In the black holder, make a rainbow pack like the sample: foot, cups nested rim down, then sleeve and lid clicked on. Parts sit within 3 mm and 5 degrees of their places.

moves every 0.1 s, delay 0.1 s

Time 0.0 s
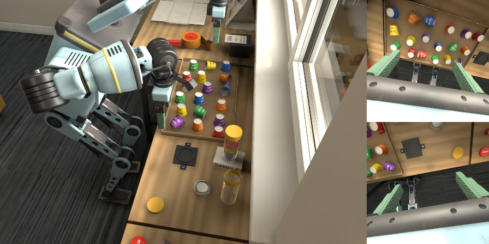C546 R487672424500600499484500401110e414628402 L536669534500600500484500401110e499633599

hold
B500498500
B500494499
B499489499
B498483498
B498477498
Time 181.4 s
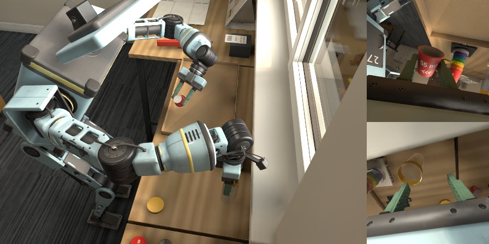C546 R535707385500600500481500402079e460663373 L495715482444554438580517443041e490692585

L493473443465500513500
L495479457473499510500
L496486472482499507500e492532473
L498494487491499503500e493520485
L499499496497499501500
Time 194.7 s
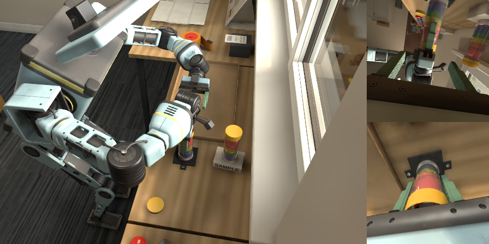C546 R504729440499600499481499402055e462671376 L508708469481517403598500481091e482708590

R500514500
R500514500
R500516500
hold
hold
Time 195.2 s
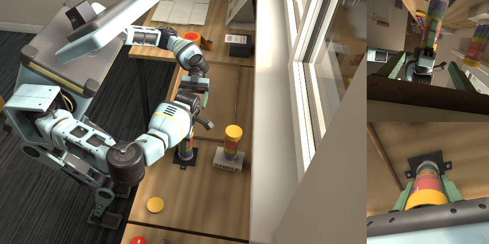C546 R504730440500600499481499402055e462671376 L508708469481517403598500481091e482708590

R500514500
R500511500
R500506500
R500502500
R500499500500500500505
R500497500
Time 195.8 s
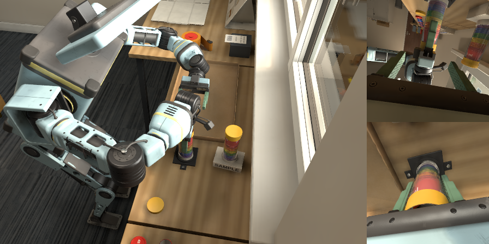C546 R504730440499600499481499402055e462671376 L509708469481517403598500481091e482708590

hold
R500498500
hold
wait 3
R500502500
R500503500500500500524
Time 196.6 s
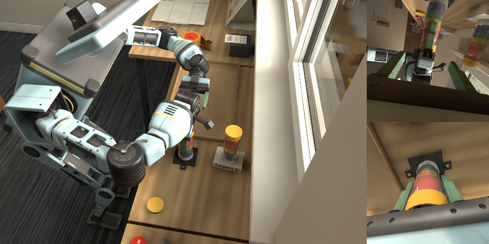C546 R504729440500600499481499402054e462671376 L509708469481517403598500481091e482708590

hold
R500501500
hold
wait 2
R500499500
R500493500
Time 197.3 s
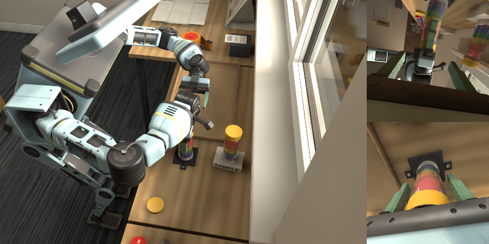C546 R504730440500600499481499402078e462671376 L509708469481517403598500481091e482708590

R500484500
R500470500
R500459500e499478502
R500452500e497473502
R500452499
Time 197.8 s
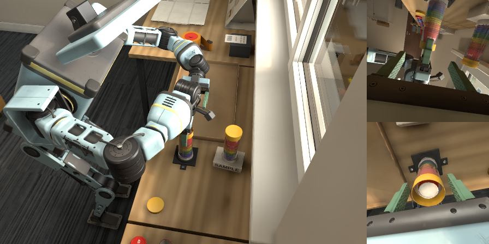C546 R504715440500600499481499402078e462665376 L509708469481517403598500481091e482708590

R497458493
R493471485
R486490472
R480507460
R476518452e464513459
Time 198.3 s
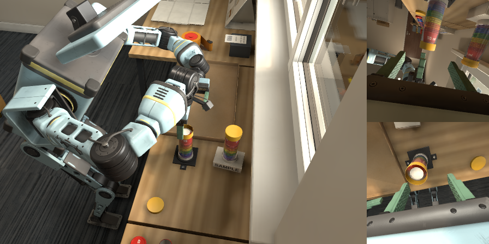C546 R499701431500600499481499402078e457657372 L509708469481517403598500481091e482708590

R474523449e458514459
R474524449501500500500e455514463
R474524449
R474523449
R474525450
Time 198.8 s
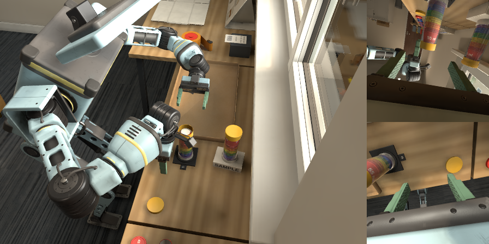C546 R484714401500600500481500402078e429667348 L509708469481517403598500481091e482708590

R477528456
R482532464
R489537477
R495539489
R498532496
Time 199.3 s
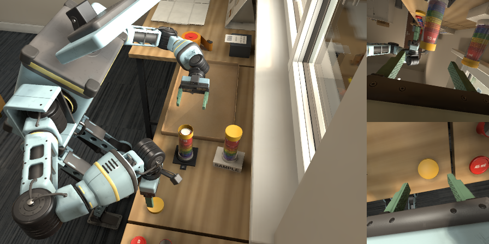C546 R476732385499600500482500402078e412675342 L509708469481517403598500481091e482708590

R500521499500501499500e499503500
R500510500
hold
hold
hold
R501506501
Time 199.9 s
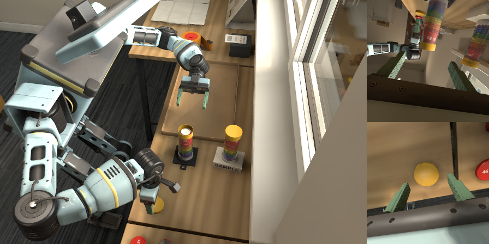C546 R476738385500600500481500402078e412676342 L509708469481517403598500481091e482708590

R502512501
R502519501
R502521501
R501518501
R501511501
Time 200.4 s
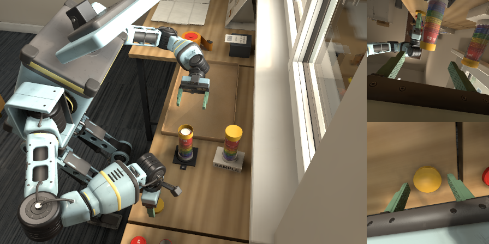C546 R477746386500600500481500402078e414679343 L509708469481517403598500481091e482708590

R500505500
hold
R500501500500500500460
R500501500500500500460
R500501500500500500460
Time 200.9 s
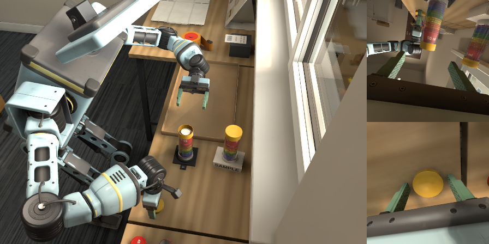C546 R477748385500600500481500402069e414679343 L509708469481517403598500481091e482708590

R500501501500500500460
R500500501500500500490
R500501500500500500490
R500500500500500500490
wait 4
R500493500
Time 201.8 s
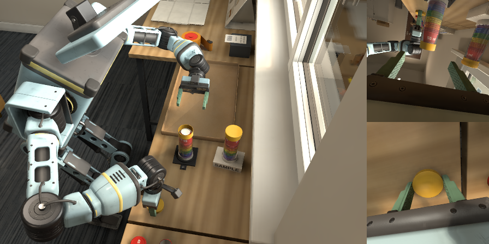C546 R477748386500600500481500402058e414679343 L509708469481517403598500481091e482708590

R500483500
R500469500
R501458500e498486499
R502452503e500483499
R504453508500499499500
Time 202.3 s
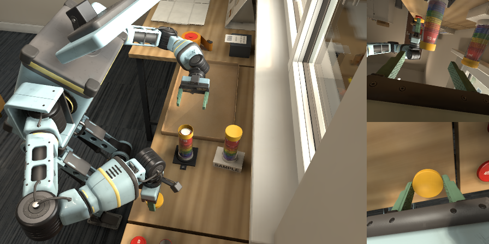C546 R477733386501600499481500402058e413674342 L509708469481517403598500481091e482708590

R509459520500499497500
R516466533499500495500
R522472545498500493500
R525477552498500491500e545485520
R526478555499500491500e546483524
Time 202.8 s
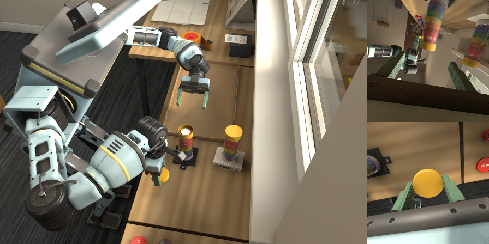C546 R483715399508600498481499402058e424668346 L509708469481517403598500481091e482708590

R526478555499500491500e546482529
R526478555499500490500e544482533
R525480554498500490500e541482536
R522485548499500491500e534484535
R518493539499499493500e527492530
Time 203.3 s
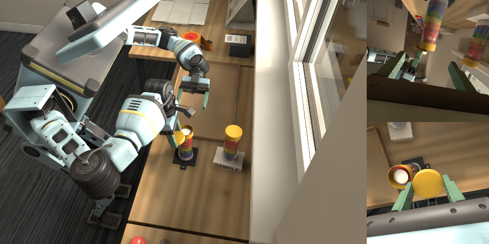C546 R497703428525597495481500402058e449659363 L509708469481517403598500481091e482708590

R512501525e517498519
R506507512500500498500
hold
R500502500
hold
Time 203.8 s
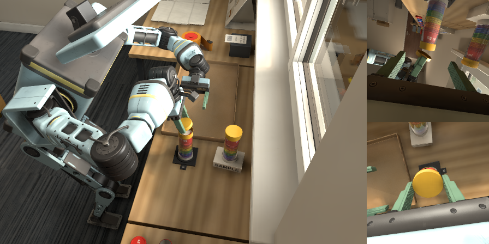C546 R503703440532594494481500402058e457657372 L509708469481517403598500481091e482708590

hold
R500502500
R499503500
R499506500
R500507500
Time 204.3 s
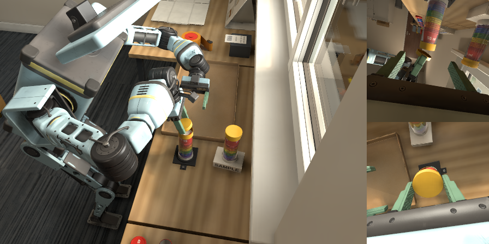C546 R502704441532595494481500402058e457658372 L509708469481517403598500481091e482708590

R501507499
R502505499
R503504499500500501500
R503502500500500503500
R503502500501500507500
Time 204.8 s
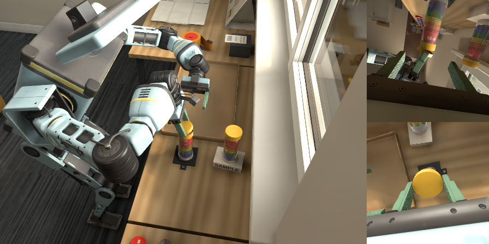C546 R503707440531595494481500402058e457659372 L509708469481517403598500481091e482708590

R503503500502500510500
R502503500503500513500
R501503500503500513500
R500503500502500512500
R500504500502500511500
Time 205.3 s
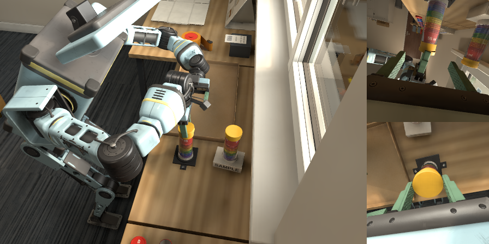C546 R504709440509600498481500402058e460662375 L509708469481517403598500481091e482708590

R499504500501500508500
R498503500501500505500
R498502500
R499501500
hold
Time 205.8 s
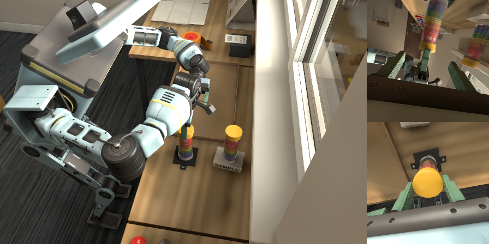C546 R504710440500600500481500402058e461663376 L509708469481517403598500481091e482708590

hold
R500502500
R500504500
R500507500
R499511500
R499513500
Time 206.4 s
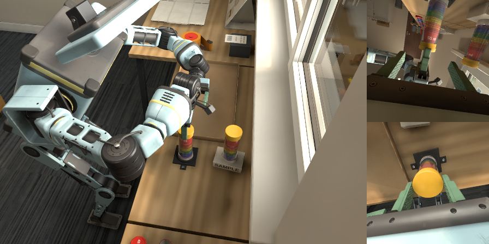C546 R504711440501600500481500402058e461664376 L508708469481517403598500481091e482708590

R500514500
hold
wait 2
R499511500
R499509500e501500501
R499505500
